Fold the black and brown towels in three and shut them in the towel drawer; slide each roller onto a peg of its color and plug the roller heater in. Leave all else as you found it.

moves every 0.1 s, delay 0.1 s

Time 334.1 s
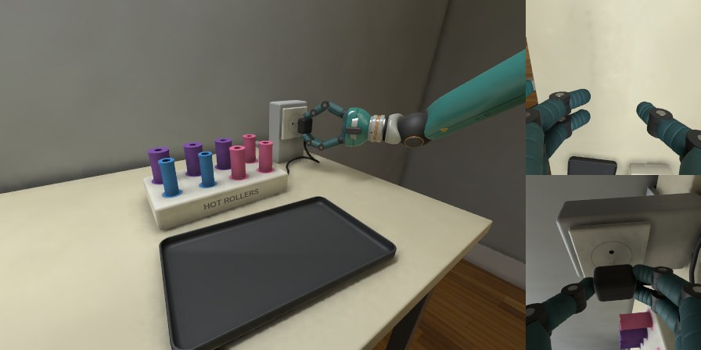C524 R530532402413505549503600496033t500476644i512526646m488526646e602484318 L395507267500600501445500584046t500532646i512469647m488469647e378471197 E467524

R499500501
hold
hold
R500500501
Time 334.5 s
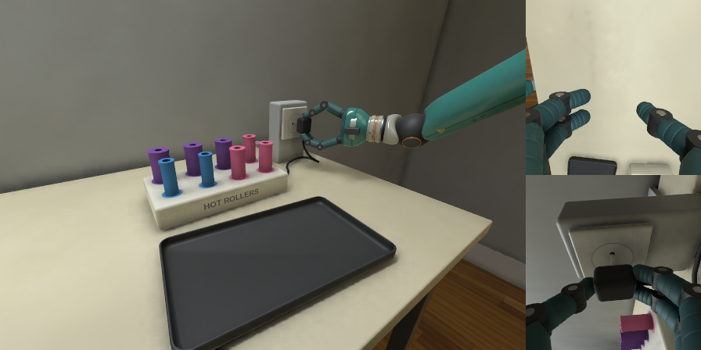C524 R529532403413504550503600497033t500476644i512526646m488526646e602485318 L395507267501600501445500584046t500532646i512469647m488469647e378471197 E467524

R499500502
R498500502
R498500502
R498500503
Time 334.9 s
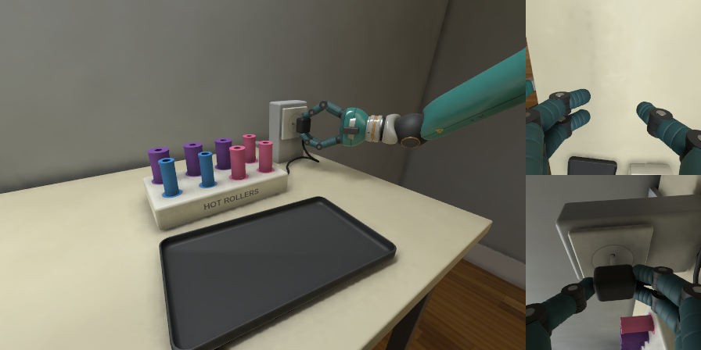C524 R529532404413504550503600497033t500476644i512526646m488526646e601485318 L395507267501600501445500584046t500532646i512469647m488469647e378471197 E467524

R498500503
R499500503
R499500502
R498500503
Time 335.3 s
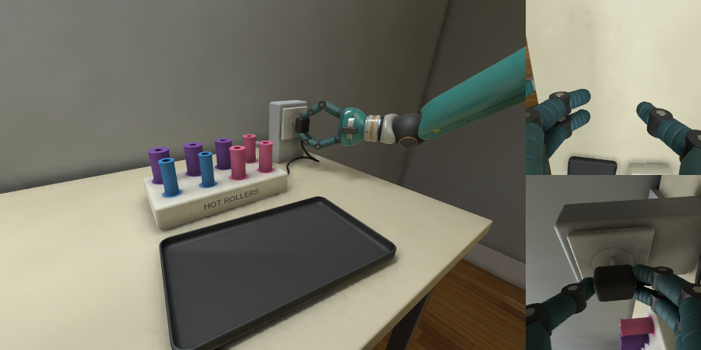C524 R528532404413504549503600497033t500476644i512526646m488526646e600486319 L395507267500600501445500584046t500532646i512469647m488469647e378471197 E467524

R497500504
R497500504500500500500
R497500505
R497500505
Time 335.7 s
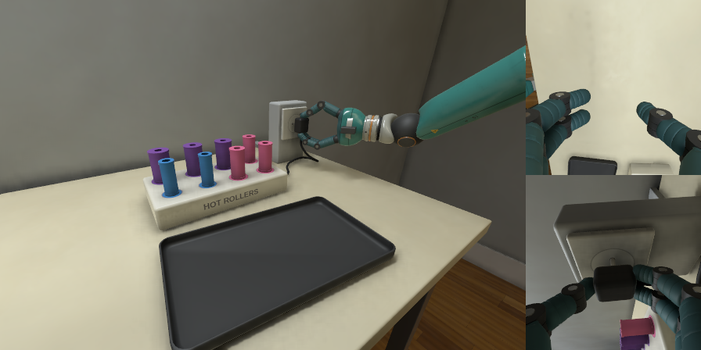C524 R528532405413504549503600497033t500476644i512526646m488526646e599486320 L395507267500600501445500584046t500532646i512469647m488469647e378471197 E467524

R496500506
R495500506
R496500505
R497500504
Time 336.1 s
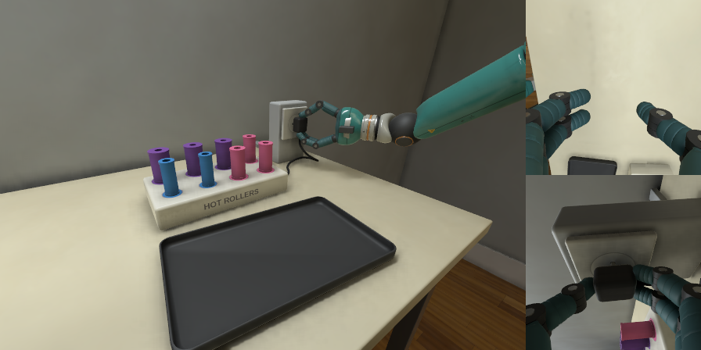C524 R527532406413504549503600497033t500476644i512526646m488526646e599487320 L395507267500600501445500584046t500532646i512469647m488469647e378471197 E467524

R496500505
R496500506
hold
hold
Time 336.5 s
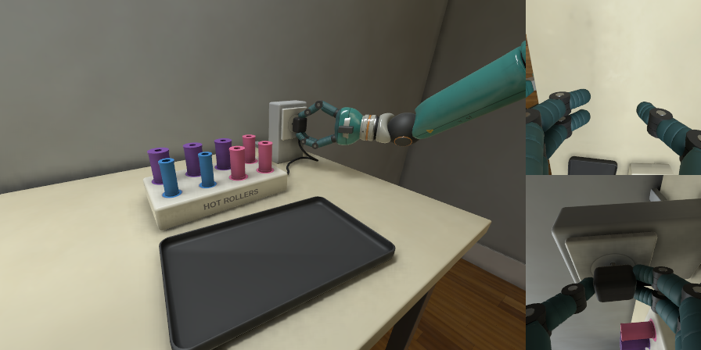C524 R527532407413504549503600497033t500476644i512526646m488526646e598487320 L395507267500600501445500584046t500532646i512469647m488469647e378471198 E467524

hold
R496500506
hold
R495500507
R494500508
R494500509
R494500509
R493500510
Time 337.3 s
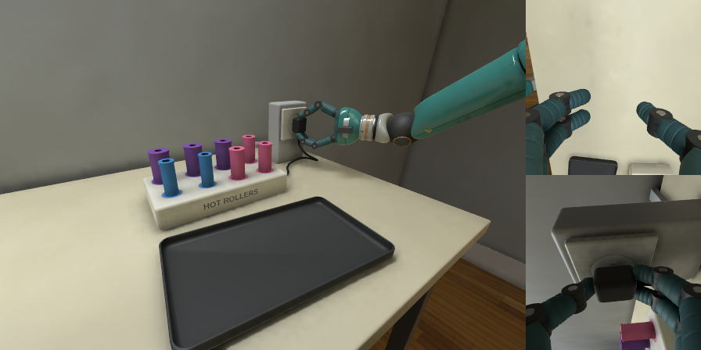C524 R526532407413504549503600497033t500476644i512526646m488526646e597487321 L395507267500600501445500584046t500532646i512469647m488469647e378471198 E467524

R493500510
R492500511
hold
R494500510
